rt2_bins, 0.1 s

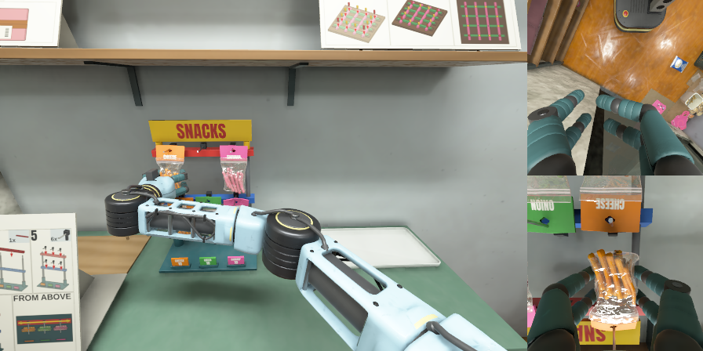R 738 -146 287, 84 -53 -15, 53 85 0, 43, tips 18 -29 132, 19 30 131, -19 30 131, -19 -30 131. L 301 523 207, -10 -1 -100, -100 1 10, 18, tips 19 -15 116, 19 -49 131, -19 -43 131, -19 -7 118. Base. Head -34 24. Camera 130 -49 548, 76 -51 -41, -56 -83 0

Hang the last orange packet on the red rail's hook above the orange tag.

0 129 128 128 128 128 128 164 128 128 128 128 128 128 128 128 128 128 128 128 128 128 128 128 128 128 214 128 128 128 128 128 128 128 128 128 128 128 128 128 128 128 128 128
